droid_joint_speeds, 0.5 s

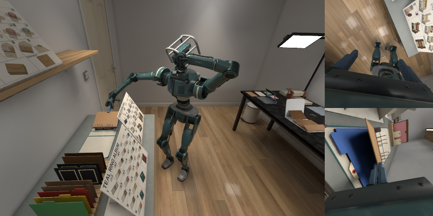R joints 68 72 -108 58 13 56 -30, 522 -476 918, 66 65 -37, 26 26 93, 0. L joints 152 42 -111 111 139 -97 64, 313 163 1269, 0 0 -100, 0 -100 0, 110. Torso joints 441. Base. Camera 1077 687 1649, -65 -57 -50, -66 75 2

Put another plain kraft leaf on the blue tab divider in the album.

[0.00, 0.00, 0.00, 0.00, 0.00, 0.00, 0.00, 0.89, 0.00, 0.00, 0.00, 0.00, 0.00, 0.00, 0.00, 0.00, 0.000, 0.000, 0.000, 0.000]
